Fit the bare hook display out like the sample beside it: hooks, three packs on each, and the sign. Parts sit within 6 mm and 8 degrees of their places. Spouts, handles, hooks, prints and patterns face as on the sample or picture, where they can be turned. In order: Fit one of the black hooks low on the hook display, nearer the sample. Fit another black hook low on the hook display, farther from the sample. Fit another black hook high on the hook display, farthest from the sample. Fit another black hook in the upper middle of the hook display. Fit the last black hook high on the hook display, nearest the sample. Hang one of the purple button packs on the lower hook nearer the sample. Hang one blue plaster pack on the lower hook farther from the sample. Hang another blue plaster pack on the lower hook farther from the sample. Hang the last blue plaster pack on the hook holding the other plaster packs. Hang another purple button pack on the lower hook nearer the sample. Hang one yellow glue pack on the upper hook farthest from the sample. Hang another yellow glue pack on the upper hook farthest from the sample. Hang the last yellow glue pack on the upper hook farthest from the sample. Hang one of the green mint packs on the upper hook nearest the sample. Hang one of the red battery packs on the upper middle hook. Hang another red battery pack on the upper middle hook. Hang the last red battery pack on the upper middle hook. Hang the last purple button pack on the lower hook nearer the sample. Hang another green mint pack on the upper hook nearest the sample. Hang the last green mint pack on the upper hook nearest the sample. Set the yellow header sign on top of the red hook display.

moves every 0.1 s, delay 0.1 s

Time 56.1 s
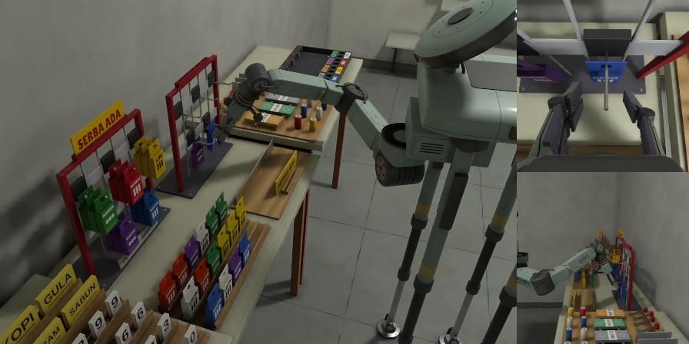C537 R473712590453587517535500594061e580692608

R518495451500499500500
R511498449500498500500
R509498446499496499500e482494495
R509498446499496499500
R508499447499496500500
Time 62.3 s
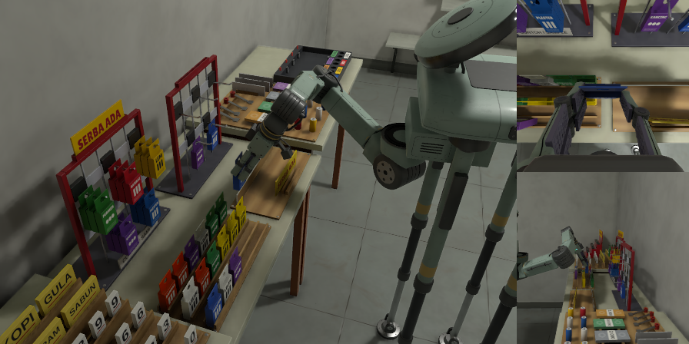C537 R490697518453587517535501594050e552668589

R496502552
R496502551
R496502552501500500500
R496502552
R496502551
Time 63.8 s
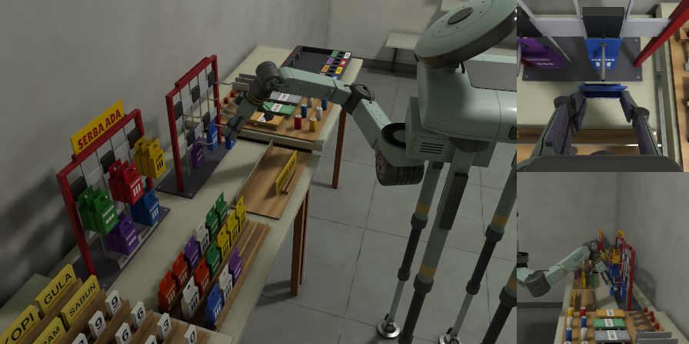C537 R480711590453587517535500594050e586693609

hold
hold
R491503502498500495500
R482507505497500491500
R479507507498500493500
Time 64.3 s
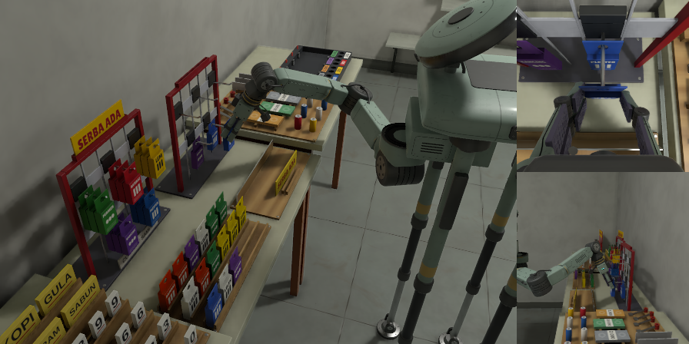C537 R476713591459590515535500594050e581692608

R481503507
R485502505
R491503503
R496502502
hold
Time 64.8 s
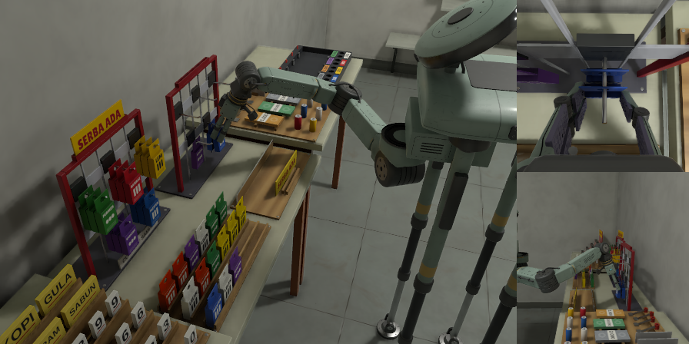C537 R469715593461591515535500594050e575691606

hold
hold
R501501500502500505500e507510503
R501501501503500509500
R501501500502500507500
R500500500
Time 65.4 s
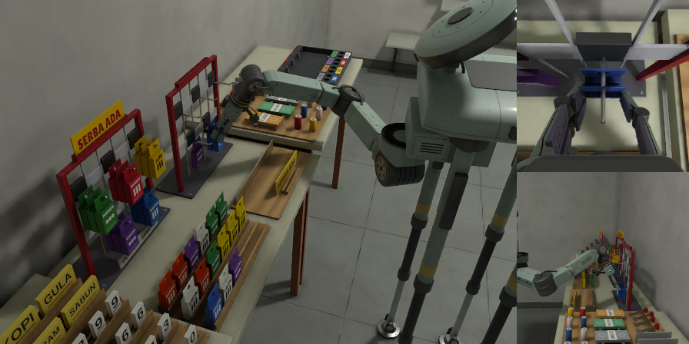C537 R469715594453587517535500594050e579695608

hold
hold
hold
hold
R500500500500500500510
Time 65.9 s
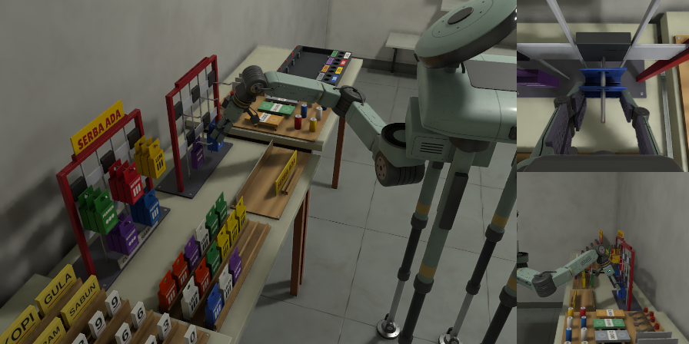C537 R469715594453587517535500594050e579695608

hold
hold
hold
R503499499
R514496495
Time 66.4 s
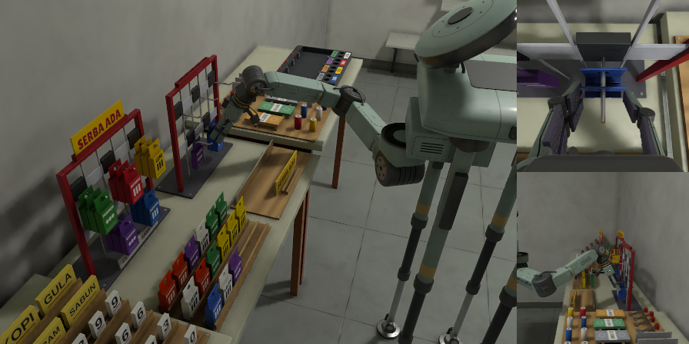C537 R469715594453587517535500594061e579695608

R525492489
R528490476
R524491462
R514494452
R504496449
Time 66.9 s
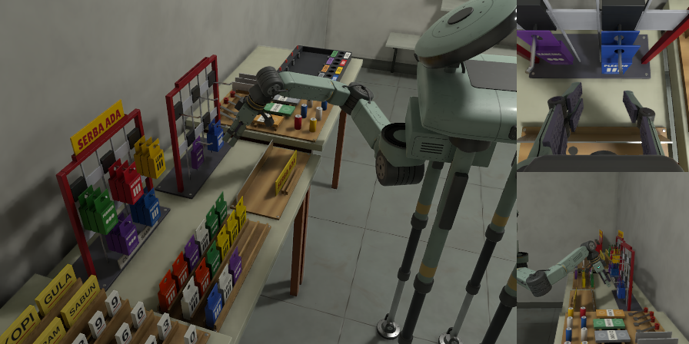C537 R482711578453586518535500594061e584692608

R499498446e472489492
R498498447500502500500e468489490
R498498448500503500500
R498498448499503499500
R498498446499503499500
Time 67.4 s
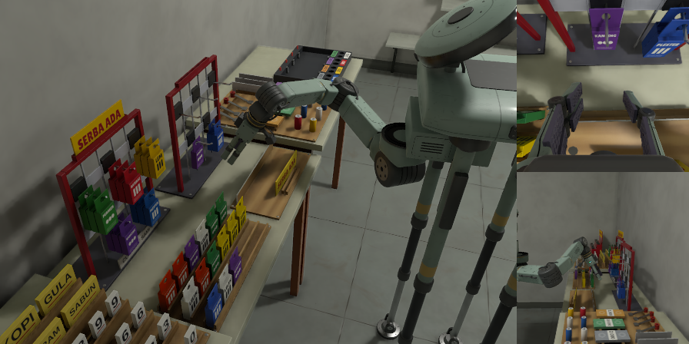C537 R481710552454586520538500592061e571686604

R498498448500503500500e470468477
R499498448500503500500e472467475
R499497449499503500500
R498498448499503500500
R498498448500503500500
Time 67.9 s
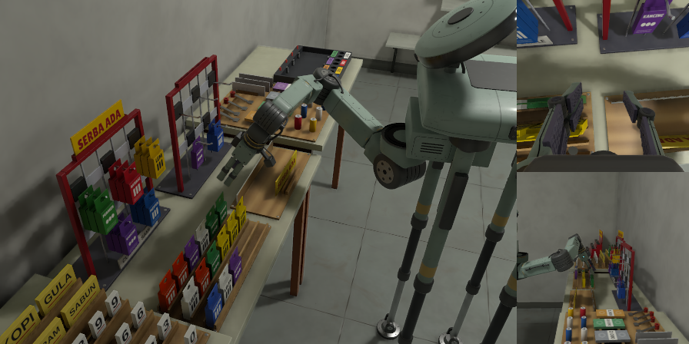C537 R481709524455587522544500590061e552671590

R498498446500503500500
R498498448500503500500
R498498448499503500500e469493457
R498498448499503500500
R498498448500503500500
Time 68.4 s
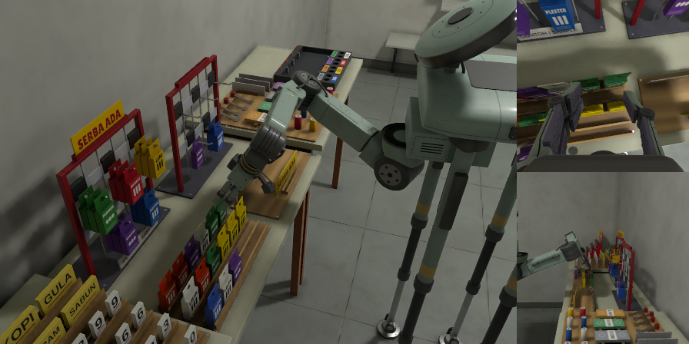C537 R480707491457587525550500587061e531663562

R499498449500503501500
R499498446499503501500
R498498448499503500500
R498498449500503500500
R498498448500503500500
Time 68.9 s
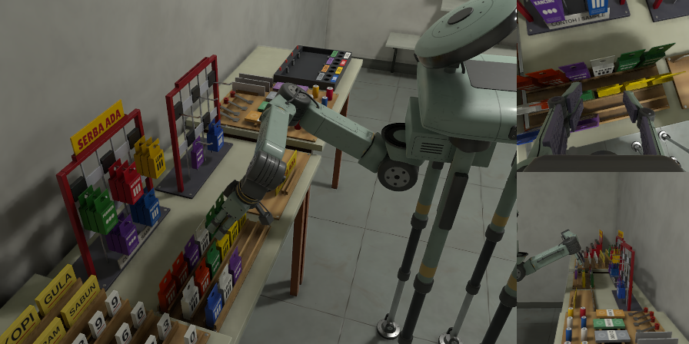C537 R479706463459587528556499583061e522660534

R498498448500503501500
R498498447499502501500
R498498449499502501500e499508447
R498499450
R498504453500501500500
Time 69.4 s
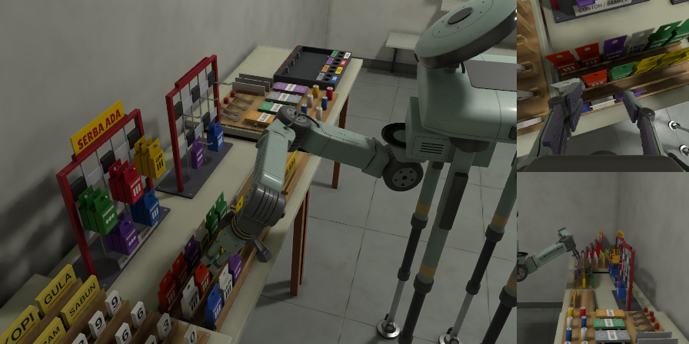C537 R478705437460587530560499580061e520662509

R497508461
R496513474
R495515487499499501500
R496510496
hold
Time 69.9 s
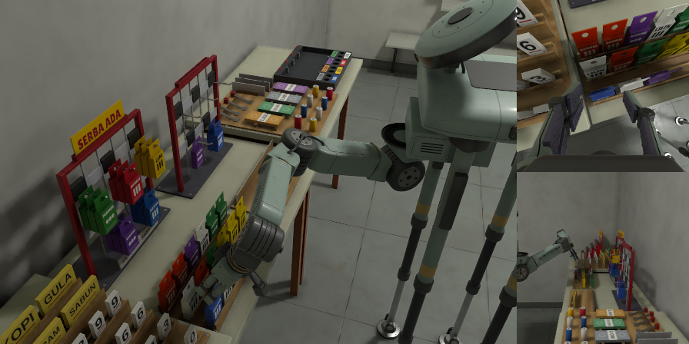C537 R477711422460587531561500580061e523667490

hold
hold
R499511501
R498521501
R494523502
R492518503500499500500
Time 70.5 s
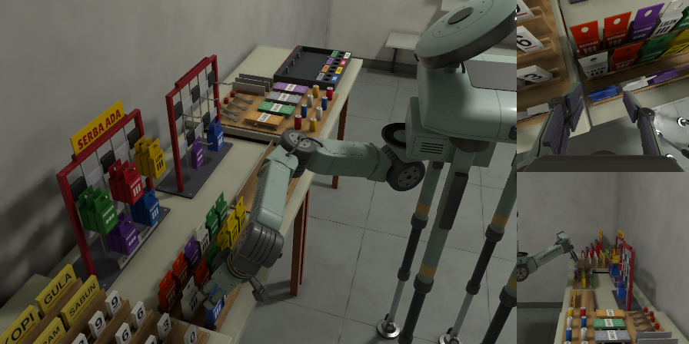C537 R476717422460587530560500580061e521671491

R496512501500492500500
R501506498500484500500
R503502498500481500500
R504504499500482500500
R504512499500489500500
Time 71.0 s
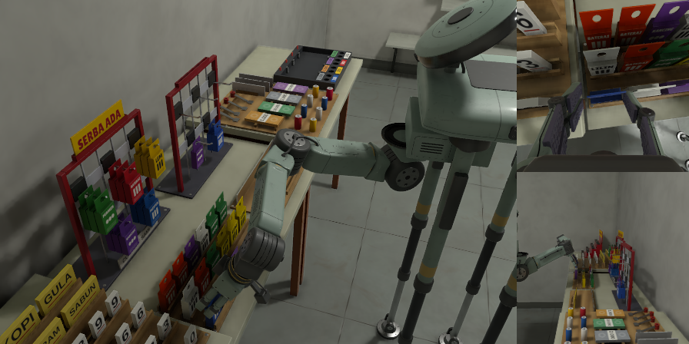C537 R475721422454586521541500591061e519671499

R504518499
R503514499
hold
hold
R500500500500500500489
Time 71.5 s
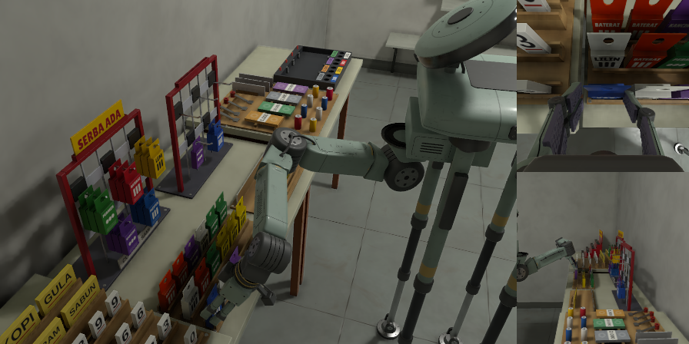C537 R477727421453586518535500594061e518673500

R500501500
hold
hold
R500498500500500500497
R500490500
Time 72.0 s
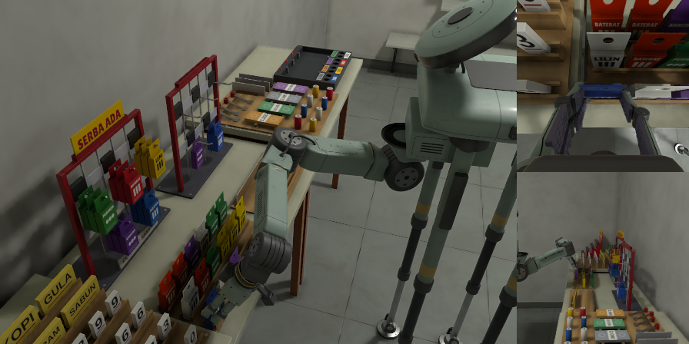C537 R477727421453586518535500594050e518673500

R500480500
R500467500
R500457501
R501450505
R501449511
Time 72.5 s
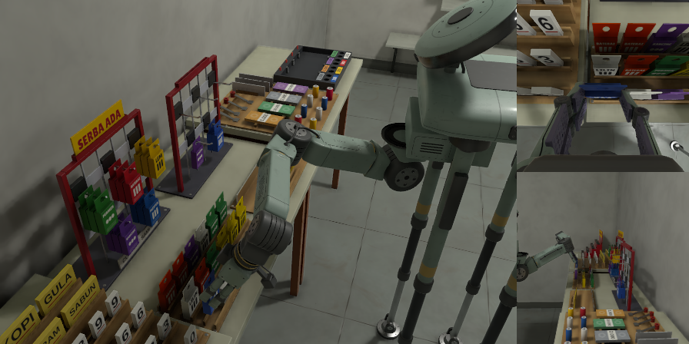C537 R477711422453586517535500594050e520667500

R501461526e504483522
R502473541
R502487552
R503498555
R503502557
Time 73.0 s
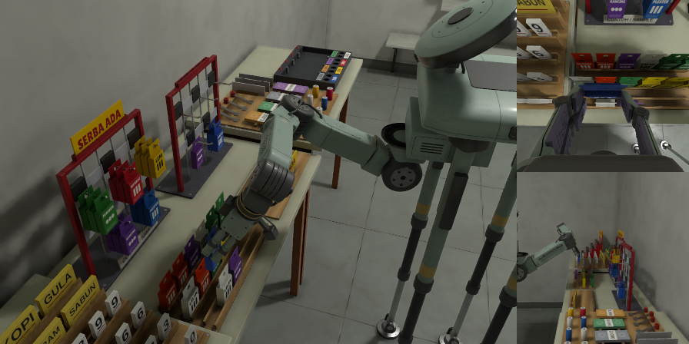C537 R478695441452586517534500594050e522657515

R503503556
R503503557e508504554
R503503556
R503503557
R503503557
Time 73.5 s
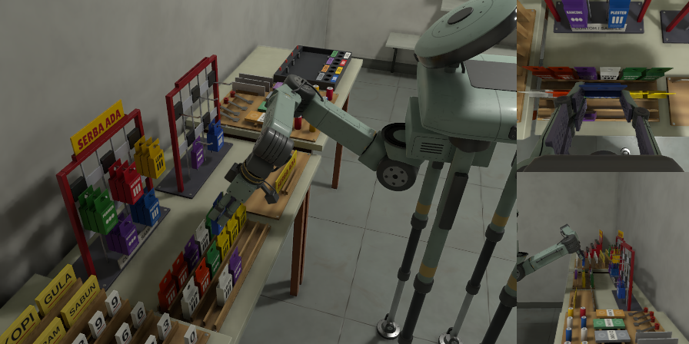C537 R479696472452586517534501594050e526657546

R503503557
R503503557
R503502556
R503502556e527516542
R504502556
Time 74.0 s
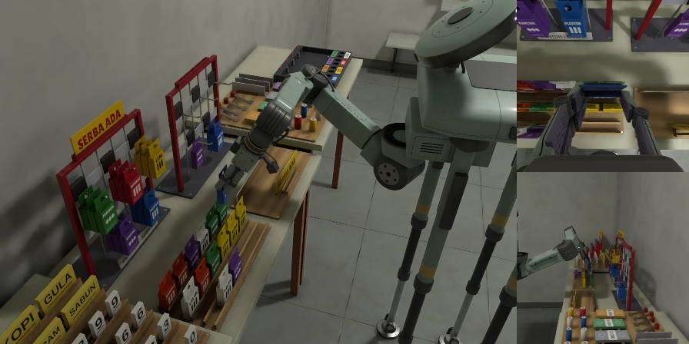C537 R481697503452586517534500594050e539661573

R503502555
R503501556
R503502556
R503502555
R503501556e534519524
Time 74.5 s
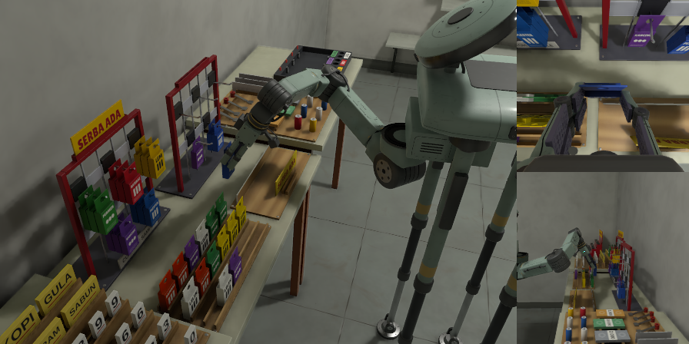C537 R482698534453586517534500594050e558671594

R504501555e532520520
R504502556
R503502556
R503502555
R502506556
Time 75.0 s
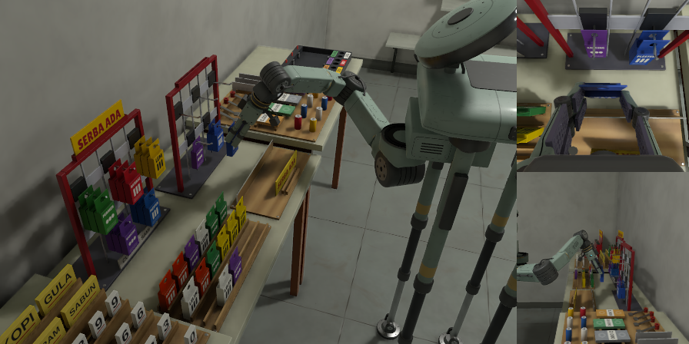C537 R484699565453586517534500594050e576681605

R499511552
R495519544
R491525533
R491524520e500518502
R493519510
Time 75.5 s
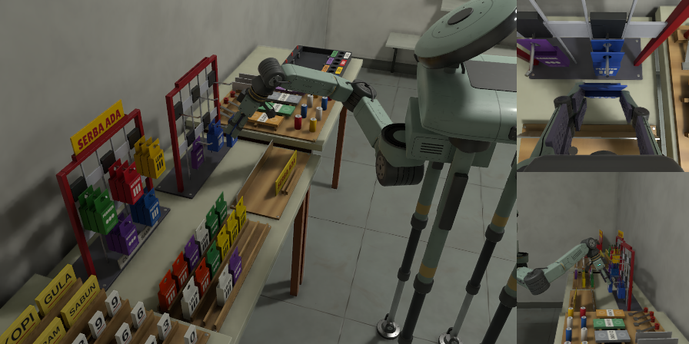C537 R481709589453587517535500594050e587692609

R496511504
hold
hold
hold
hold
R492503501
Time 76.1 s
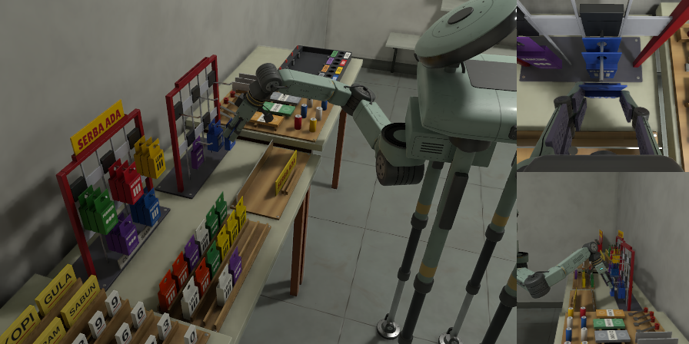C537 R480712590453586517535500594050e587694609

R486506503
R486508504
R490508504
hold
R499501500500500500500
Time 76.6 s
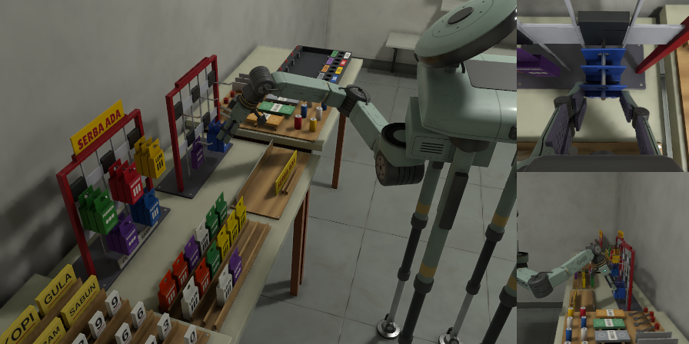C537 R474715592453587517535500594050e583695609

R500500500
hold
R500500500500500500510
hold
hold
hold
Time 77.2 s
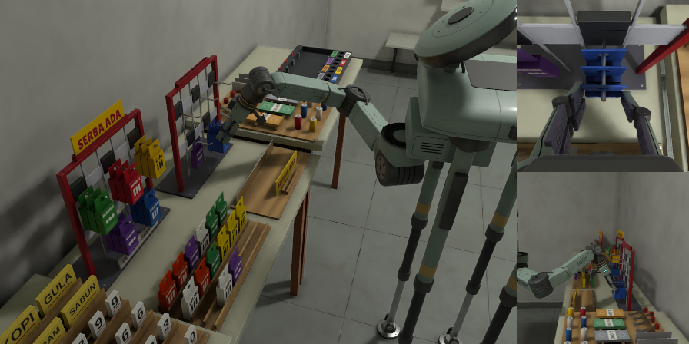C537 R474715592453587517535500594060e583695609

R502499500
R513495495
R525492488
R529490476
R526491464
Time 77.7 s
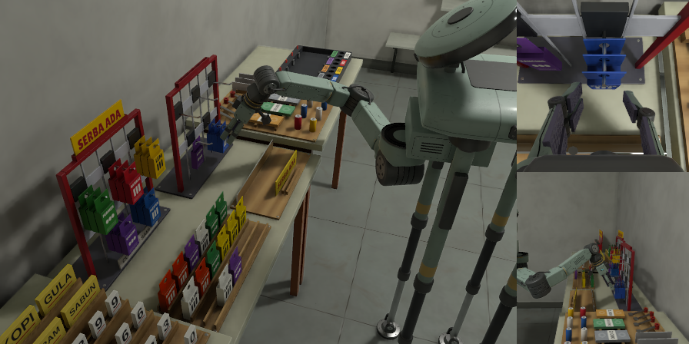C537 R482713588453586518535500594060e589694609

R517494453e492493498
R507498450500499499500
R502499448500497499500
R502498446499496499500
R502498446499496500500
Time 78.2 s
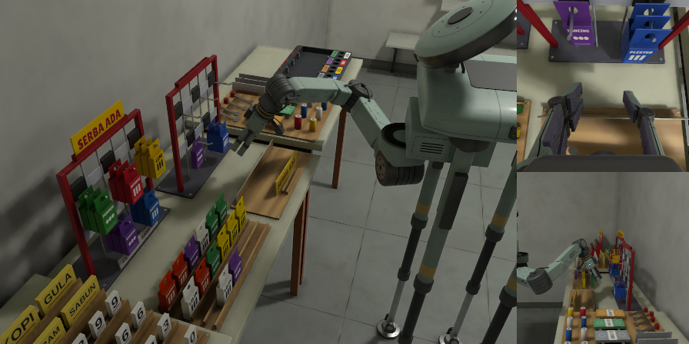C537 R488710562453586517532500595060e580688607

R501499448500496500500
R501499447500495500500e466488486
R501498449499495500500e466490484
R502498448499496500500e465487481
R502498446500496499500
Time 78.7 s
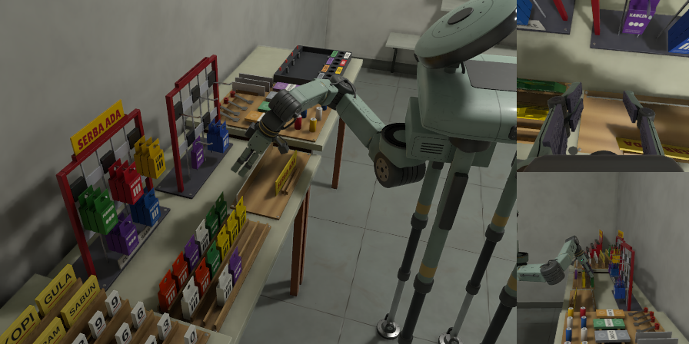C537 R489709533451586513525500597060e561680599

R501498449500496500500
R501498449499495500500
R502498448499495500500
R502498447500495500500
R502499447500496500500e467489464
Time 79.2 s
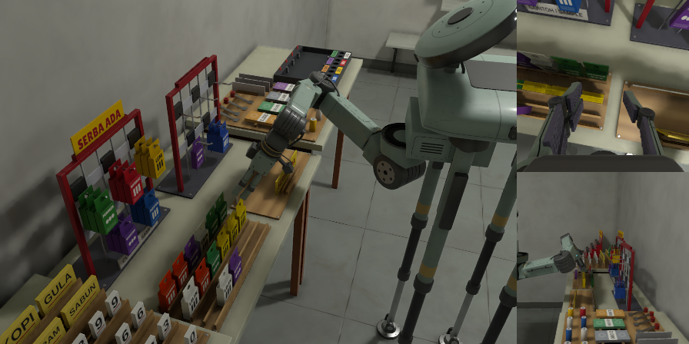C537 R490708507451587509518500598060e546673586

R502498447499496500500e469491462
R501498448499495500500e473490461
R501498449499495500500e476490459
R502499448500496500500e478490457
R502500449500496500500e480493456
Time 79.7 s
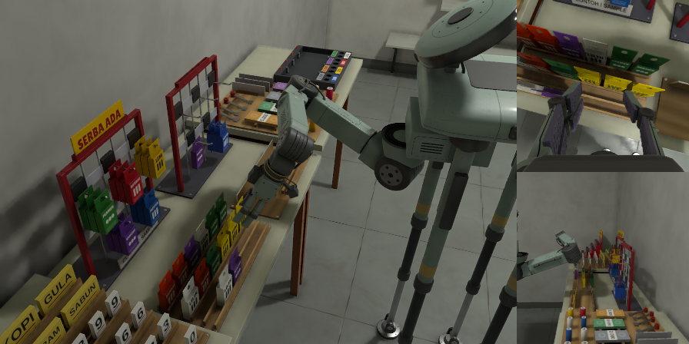C537 R492707475451587505509500600060e528665559

R501503453e483496459
R500508460e486500464
R498512474
R498514487
R498509496
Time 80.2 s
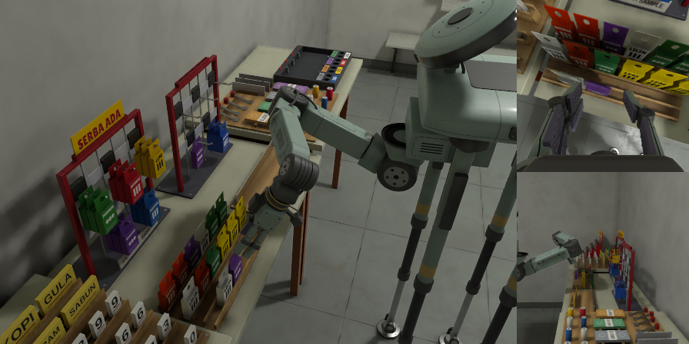C537 R492710455451587504506499600060e522664543

hold
hold
hold
R499511501
R498521501
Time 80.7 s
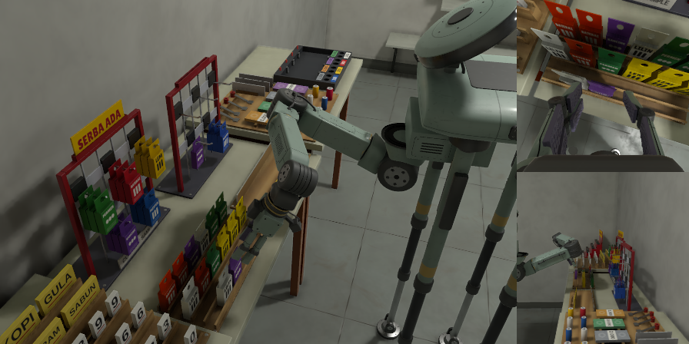C537 R491713454450587504506500600060e521665542

R494523502
R492518503500502501500
R497511502499508500500
R503505500500515500500
R505503498500519500500
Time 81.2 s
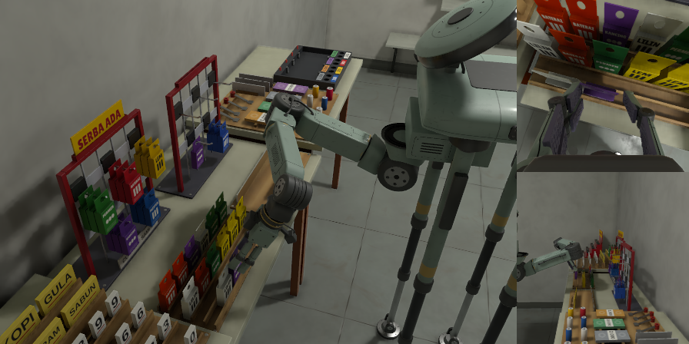C537 R489722455450587506512500599060e519669542

R503504498500518500500
R498509499500511500500
R495513501
R496509501
hold
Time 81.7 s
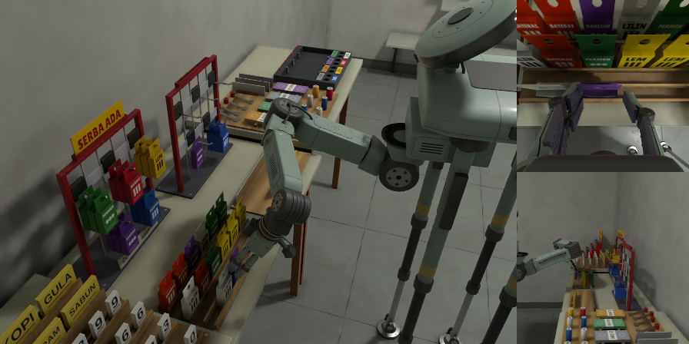C537 R489727455453587518535500594060e518670534

hold
R500500500500500500489
hold
hold
hold
R500498500
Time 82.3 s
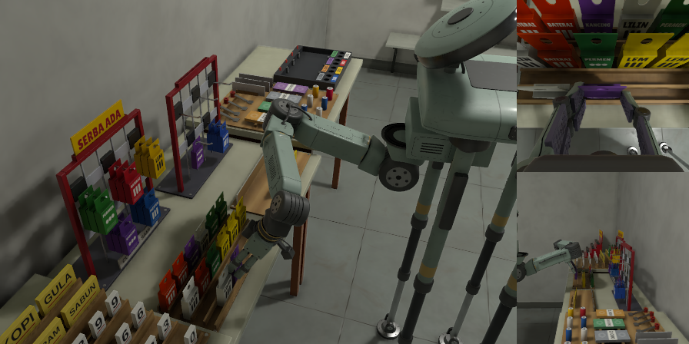C537 R489727455453587518535500594051e518670534

R500490500
R500480500
R500469500e504489500
R500460500e506486500
R500455503
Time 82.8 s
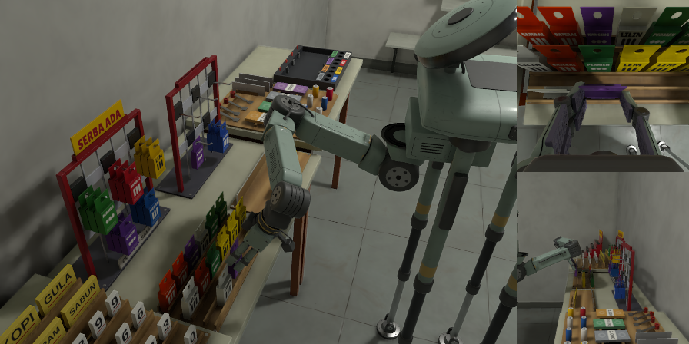C537 R489719455453587517535500594051e519666535

R499452508
R497458521
R495470534
R493484545
R493496550
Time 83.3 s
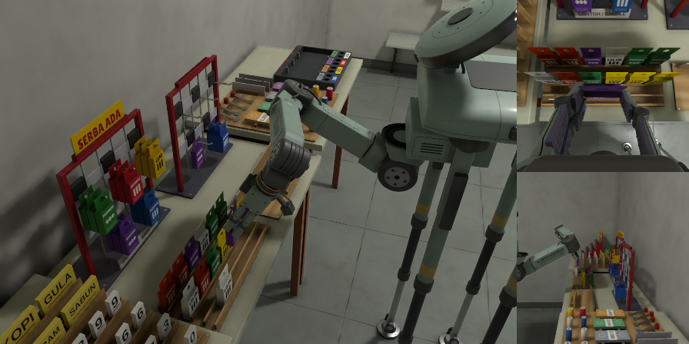C537 R487695466453587517535500594051e526657547

R493502552e514511547
R493503552e516513545
R493503551e519513542
R493503551
R494502551
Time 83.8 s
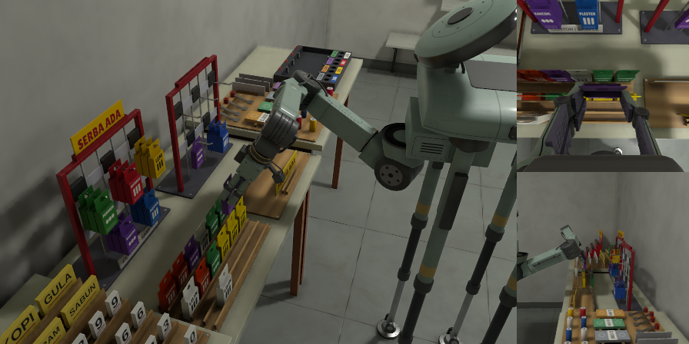C537 R483696494453587517535501594051e536664571

R493502551
R493502550
R493503552
R494502551e526517529
R493502551e525519526
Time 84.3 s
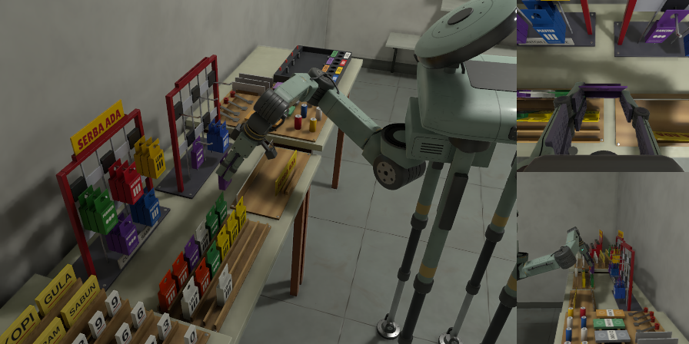C537 R479698523453587517535500594051e551672590

R493503550
R493504551
R492507549
R490513548
R488520539
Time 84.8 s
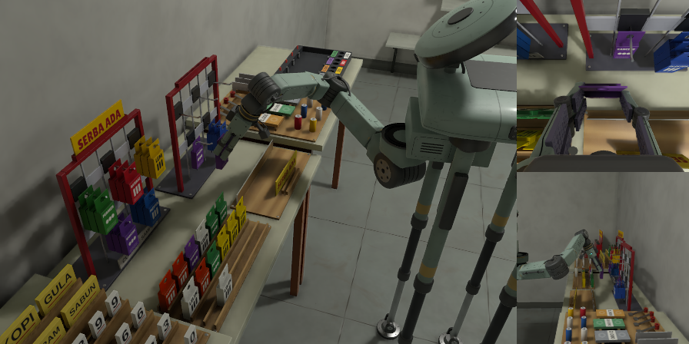C537 R475700550453587517535500594051e564681600

R488525529
R490523517
R493518509
R497509503
R499502501
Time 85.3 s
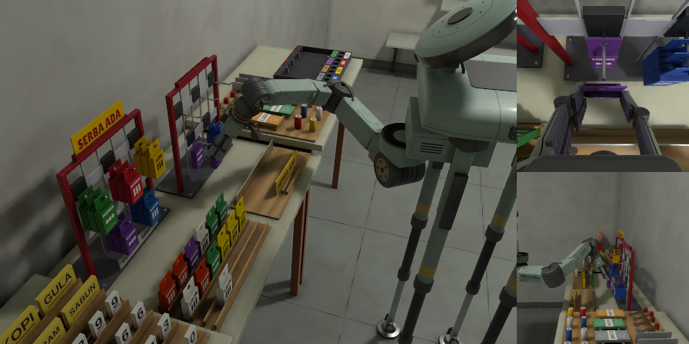C537 R470712562453587517535500594051e567687603

R500500500500499500500
hold
hold
R491504503e494504498
R481508505e488507496
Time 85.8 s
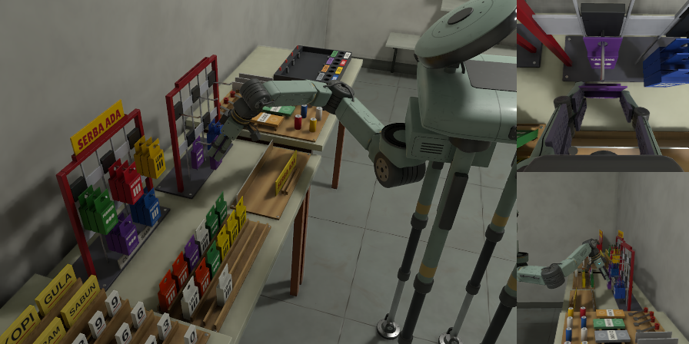C537 R469712562453587517534500594051e566688603

R478507507
R480504507
R486502506
R491503503
R496502502
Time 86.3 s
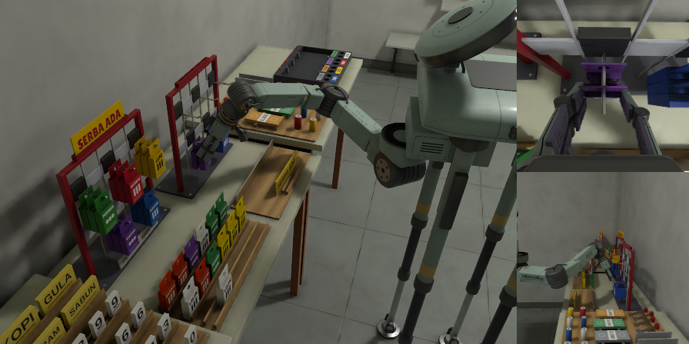C537 R460715565454587517534500594051e561689601

R499500501
hold
hold
R500500500500500500509
hold
hold
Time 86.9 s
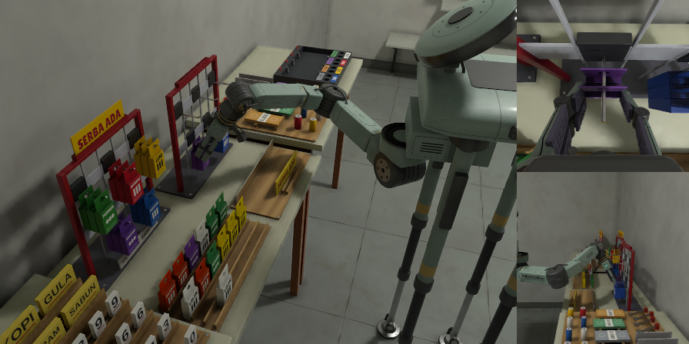C537 R459715566453587517534500594053e561690600

hold
R507498497
R520493492
R530490484
R533490474
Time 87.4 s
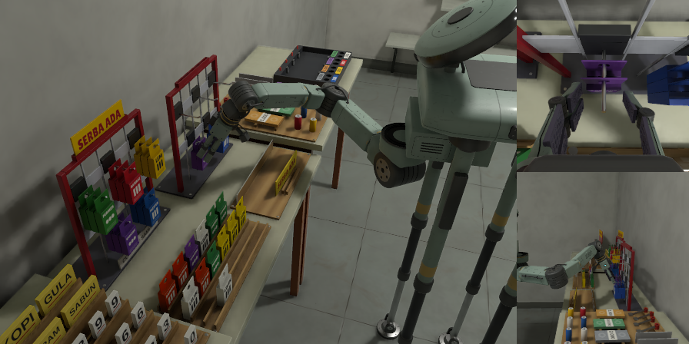C537 R465713563453587517534500594060e565688602

R530492465500498500500e502495500
R525494458500494500500e494496496
R521496454500492499500e489495494
R519496452500492499500e485493492
R519496453500492500500
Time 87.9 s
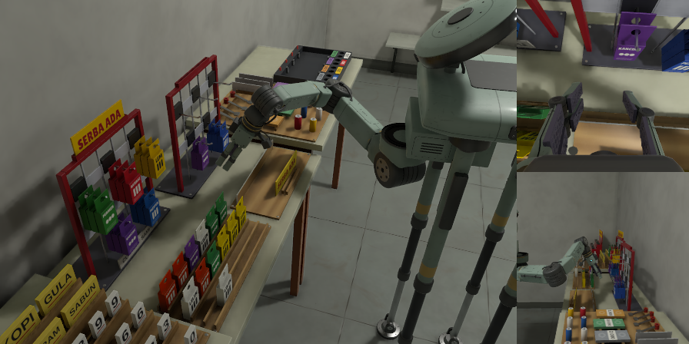C537 R479709542451586514526500597060e562685600

R519497452499491499500
R518496452499491499500
R518496453500492500500
R518500455500493500500
R515504459499494500500
